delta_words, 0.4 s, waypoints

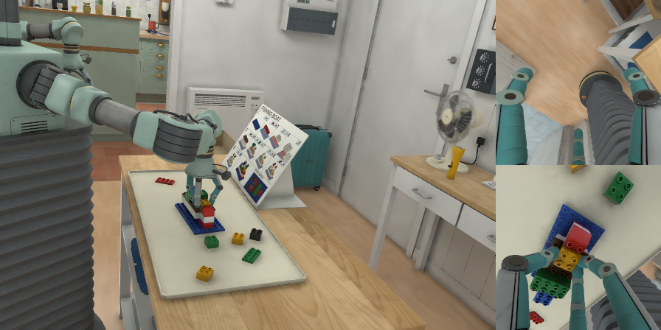R -80 572 1167, -1 100 -2, -90 -2 -45, 17, tips 0 -40 146, 5 2 147, -5 2 147. L -668 418 1756, 0 100 0, 100 0 7, 142, tips 0 82 147, 71 -41 147, -71 -41 147. Base. Camera 648, 4 35 94, 99 -12 0

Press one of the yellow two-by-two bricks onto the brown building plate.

R left 2 down 9 near 2 tipleft 1 open 15t500519494i476487480m524487480 L right 0 tipaway 0 B500500500
